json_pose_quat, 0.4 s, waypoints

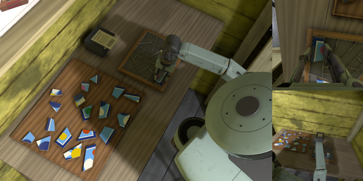R 547 -226 43, 0 0 -100, 91 41 0, 37. Base. Camera 172 477 1267, 29 -39 -87, -70 -71 9
{"arm": {"position": [0.547, -0.226, 0.043], "rotation": [0.001, -0.543, -0.840, -0.001], "gripper": 0.037}, "base": [0.000, 0.000, 0.000]}

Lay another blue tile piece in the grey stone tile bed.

{"arm": {"position": [0.547, -0.226, 0.039], "gripper": 0.031}}
